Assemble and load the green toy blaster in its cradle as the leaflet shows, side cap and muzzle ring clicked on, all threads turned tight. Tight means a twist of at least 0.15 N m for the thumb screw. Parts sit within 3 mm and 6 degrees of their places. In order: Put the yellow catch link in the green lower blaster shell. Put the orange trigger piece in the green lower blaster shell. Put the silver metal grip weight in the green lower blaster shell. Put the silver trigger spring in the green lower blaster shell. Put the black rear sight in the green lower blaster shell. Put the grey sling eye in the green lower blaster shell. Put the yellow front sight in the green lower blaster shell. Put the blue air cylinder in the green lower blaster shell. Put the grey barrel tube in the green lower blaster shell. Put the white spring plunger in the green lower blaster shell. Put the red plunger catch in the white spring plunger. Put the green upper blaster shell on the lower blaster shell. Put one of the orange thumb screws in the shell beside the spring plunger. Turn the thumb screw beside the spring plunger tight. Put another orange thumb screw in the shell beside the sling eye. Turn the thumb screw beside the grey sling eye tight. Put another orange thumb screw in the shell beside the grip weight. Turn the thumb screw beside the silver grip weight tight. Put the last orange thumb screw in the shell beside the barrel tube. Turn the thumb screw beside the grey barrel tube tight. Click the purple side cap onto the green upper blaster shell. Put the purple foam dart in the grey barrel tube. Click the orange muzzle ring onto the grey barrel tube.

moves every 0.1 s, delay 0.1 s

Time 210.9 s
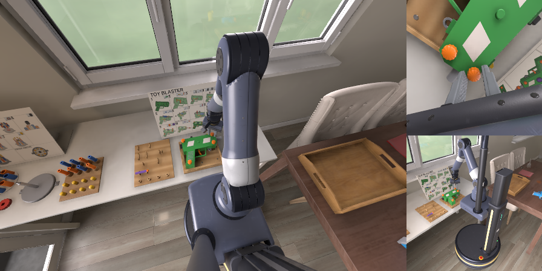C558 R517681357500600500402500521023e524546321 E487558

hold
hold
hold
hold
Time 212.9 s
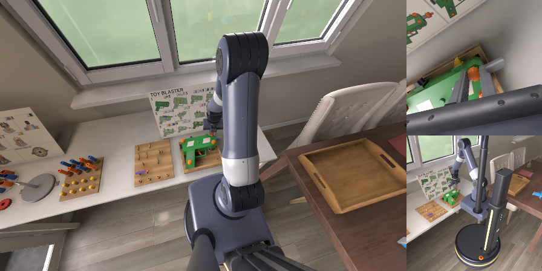C558 R517681358500600500600500490021e524546321 E487558

R500499499500560501500
R500499499500561501500
R500499499500559501500
R500499499501559501500
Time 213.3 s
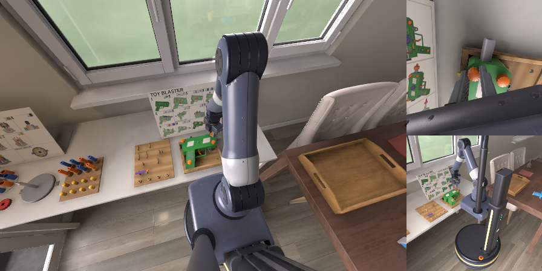C558 R517681357501600500554499416021e524546321 E487558

R500499500501560501500
R500499500501555501510
R500499500501535501508
R500499499501513501500
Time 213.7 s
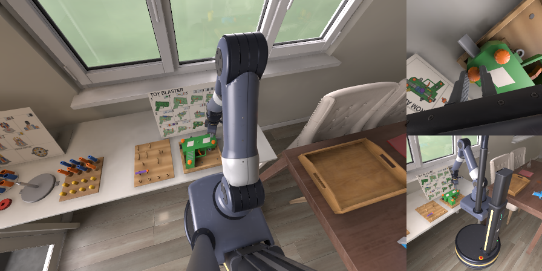C558 R517681358500600500472500404026e524546322 E487558

hold
R501500500500496500500
R501500500500475500500
R501500499500452499500
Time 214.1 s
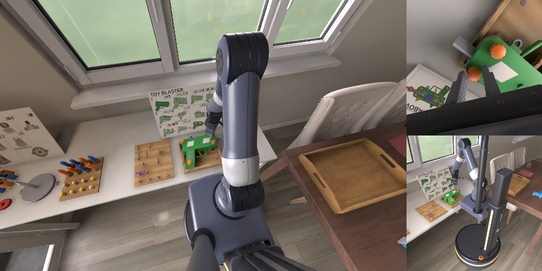C558 R517681358500600500463500407029e524546321 E487558

R500499499500443499500
R500499500500442500500
R500500500500440500500
R501500499500440499500
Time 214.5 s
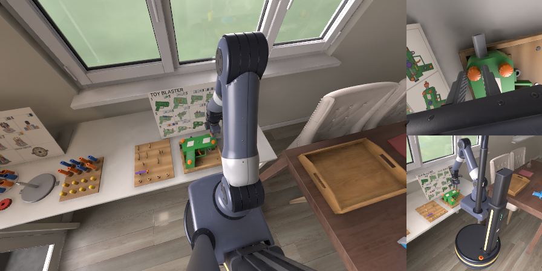C558 R517681358500600500540500408029e524546321 E487558

R501499499500441499500
R500499499500440500500
R500500500500439500500
R501500500500441499500
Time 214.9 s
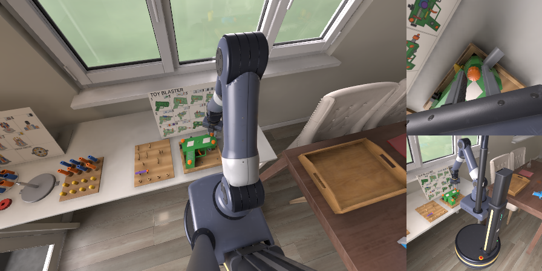C558 R517681357500600500597500474029e524546321 E487558

R501500500500441499500
R500499499500440500500
R500499499500439500500
R501499499500439499500
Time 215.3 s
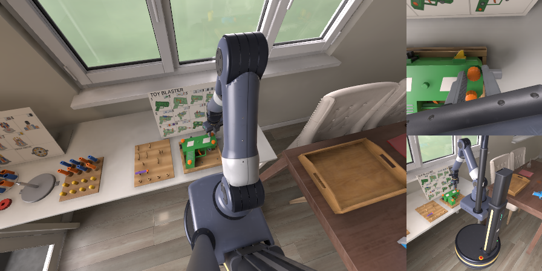C558 R517681358500600500581500559029e524546321 E487558

R501500500500441499500
R500500500500442500500
R500500499500441500500
R501499499500440500500
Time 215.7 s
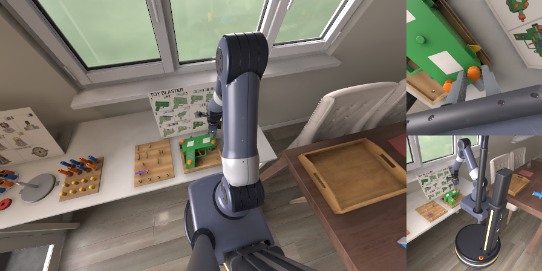C558 R517681358500600500504500600029e524546322 E487558

R501499500501441499500
R500500500501439499500
R500500499500440500500
R501499499500444500483
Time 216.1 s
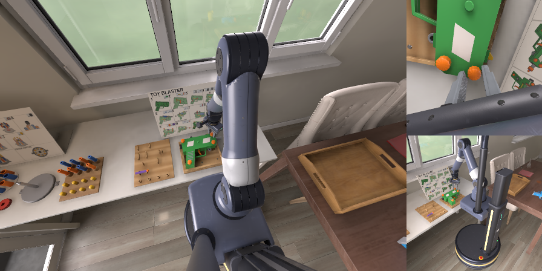C558 R517681358500600500424500565029e524546321 E487558

R501499500500466500500
hold
hold
hold
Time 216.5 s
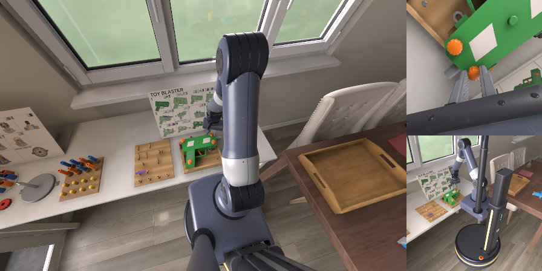C558 R517681358500600500401500516021e524546321 E487558

hold
R500500499500500500500
R500500499500513500500
R500500499500537500500
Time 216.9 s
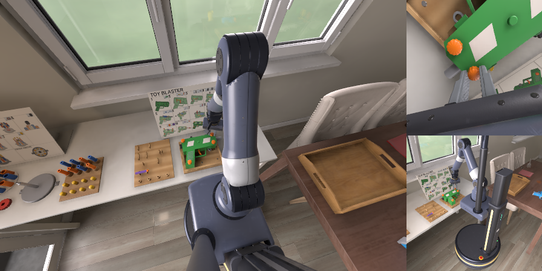C558 R517681358500600500402500519021e524546321 E487558

R500500499500554500500
R500500499500559501500
R500500499500559501500
R500500500500559501500
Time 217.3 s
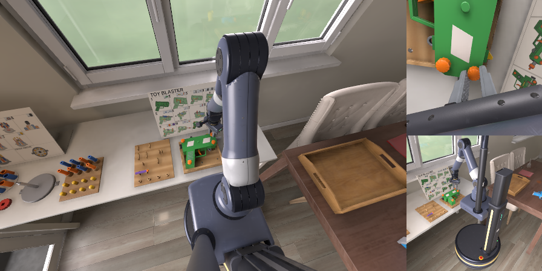C558 R517681357500600500444500583021e524546321 E487558

R500500500500560501500
R500500500500560501500
R500500500500560501500
R500500500500559501500
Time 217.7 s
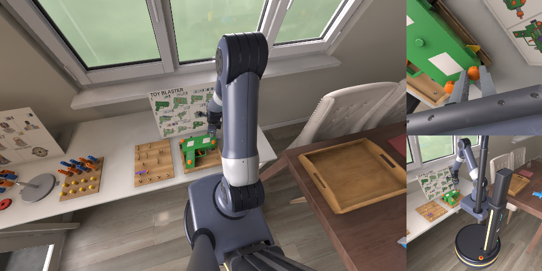C558 R517681357500600500541500591021e524546322 E487558

R500500500500560501500
R500500500500560501500
R501500500500560501500
R501500499500560501500
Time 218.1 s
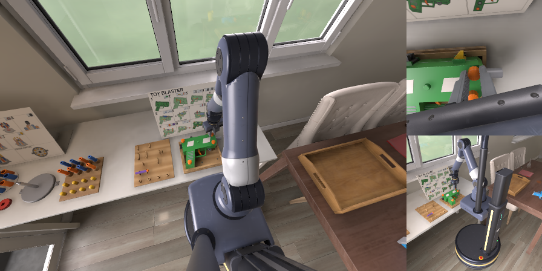C558 R517681358500600500597500524021e524546322 E487558

R500500499500559501500
R500500499500559501500
R500500499500560501500
R500500499500560501500
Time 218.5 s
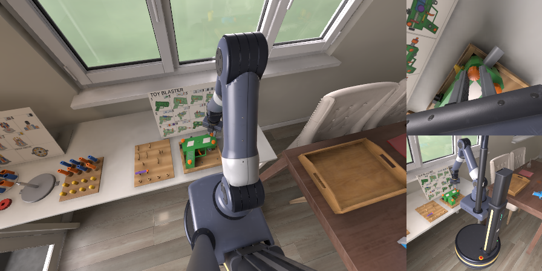C558 R517681358500600500586500449021e524546322 E487558

R500500499500560501500
R500500499500560501500
R500500499500559501500
R500500500501560501500
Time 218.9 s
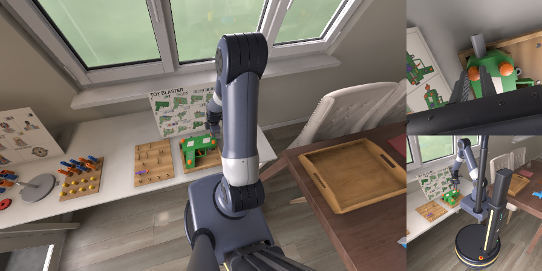C558 R517682357500600500513500401021e524546322 E487558

R500499500501546501510
R500499500500522500508
R501499499500506500500
hold
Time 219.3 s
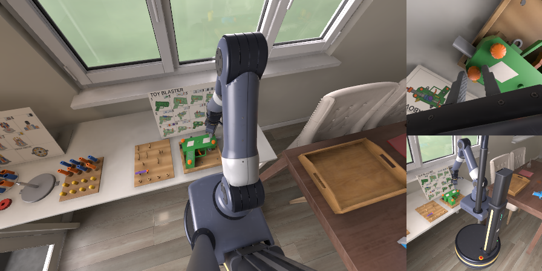C558 R517681358500600499461499408029e524546322 E487558

R500500500501486500500
R500500500501462500500
R501500499500446500500
R501499499500441500500
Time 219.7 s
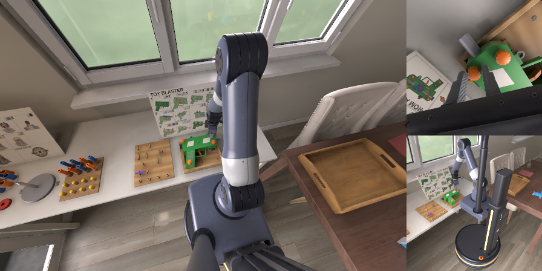C558 R517682357500600500497500400029e524546322 E487558

R500499500500441499500
R500500500500440499500
R500500500500439500500
R501499499500441500500
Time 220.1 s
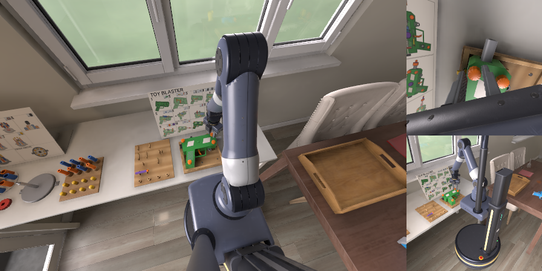C558 R517682358500600500576500435029e524546322 E487558

R501499499500442499500
R501500499500441499500
R500500500500441500500
R500500500500439500500
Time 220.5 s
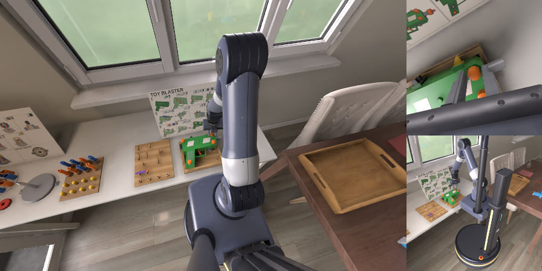C558 R517682357500600500598500518029e524546322 E487558

R500499500500440499500
R501499499500441499500
R501500499500441500500
R501500499500441500500
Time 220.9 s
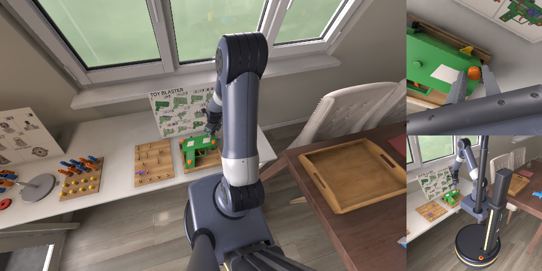C558 R517682357500600500536500593029e524546322 E487558

R500499500500441500500
R500499500501441499500
R500500500501441499500
R501500499500441500500
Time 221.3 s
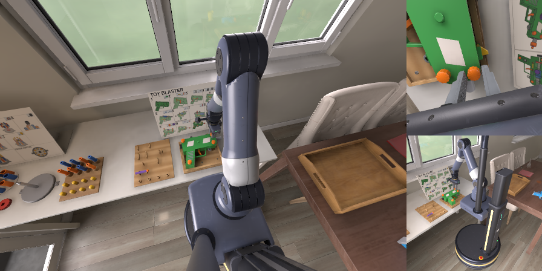C558 R517681358500600500460500591029e524546322 E487558

R501500499500440500500
R501499499500440499500
R500499499500453499483
R500499500500478500500
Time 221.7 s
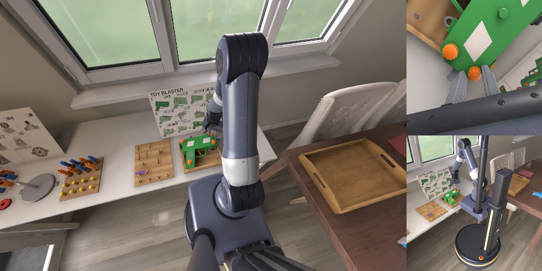C558 R517681357500600500404500527029e524546322 E487558

hold
hold
hold
hold
R500500500500525501500
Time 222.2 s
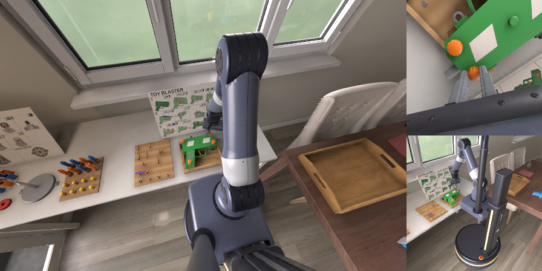C558 R517681357500600500401500517021e524546322 E487558

R500500500500550501500
R501500500500559501500
R501500500500559501500
R500500499501559501500
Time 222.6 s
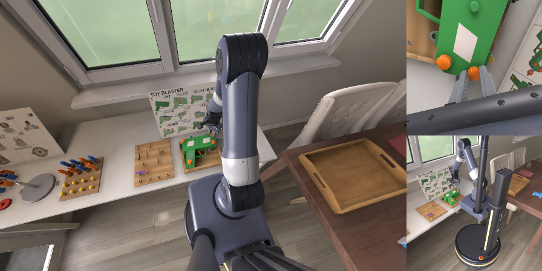C558 R517681358500600500435500576021e524546322 E487558

R500500499501560501500
R500500499500560501500
R500500500500560501500
R500500500500559501500
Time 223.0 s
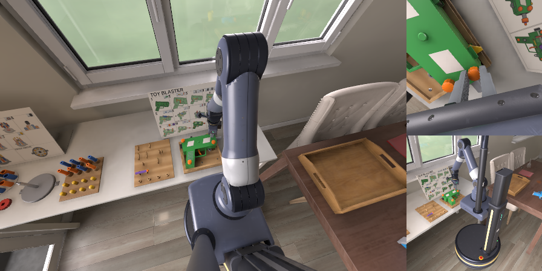C558 R517682357500600500519500598021e524546322 E487558

R500500499500559501500
R500500499500560501500
R500500499500559501500
R500500499500559501500
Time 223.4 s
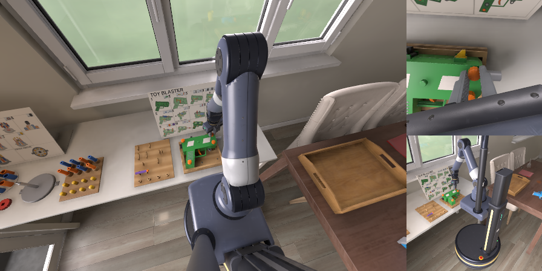C558 R517682358500600500588500547021e524546322 E487558

R500500499500560501500
R500500499500559501500
R500500499500559501500
R500500499500559502500
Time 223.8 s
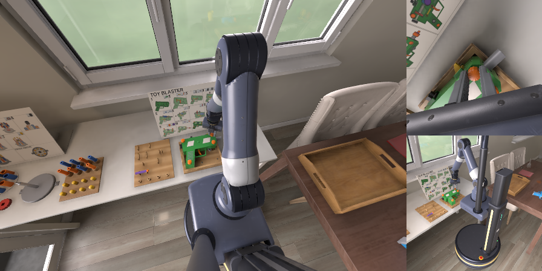C558 R517682358501600500592499460021e524546322 E487558

R500500499501560502500
R500500499501560501500
R500499499500560501500
R500499499500560501500
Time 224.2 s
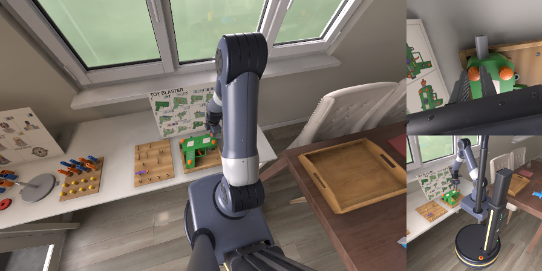C558 R517682357500600500526500404021e524546322 E487558

R500499500500556501500
R500499500501534501500
R500499500501514500500
hold
